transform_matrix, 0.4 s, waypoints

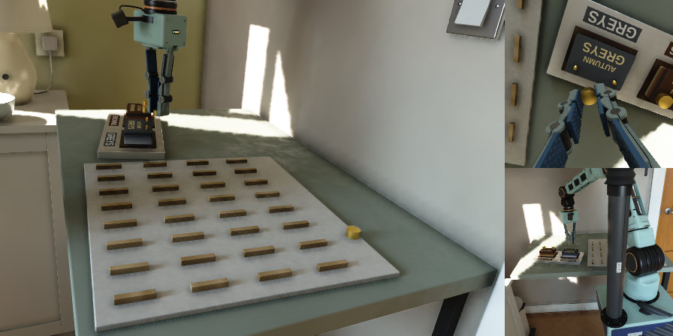R 481 248 97, 0 0 -100, -33 94 0, 20. Base. Camera 195 -588 319, 50 78 -37, 86 -50 11
matrix: -0.943 -0.332 -0.002 0.481 -0.332 0.943 -0.004 0.248 0.003 -0.003 -1.000 0.097; gripper: 0.020
base: 0.000 0.000 0.000

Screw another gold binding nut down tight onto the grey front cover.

matrix: -0.922 -0.387 -0.002 0.466 -0.387 0.922 -0.003 0.284 0.003 -0.002 -1.000 0.093; gripper: 0.015
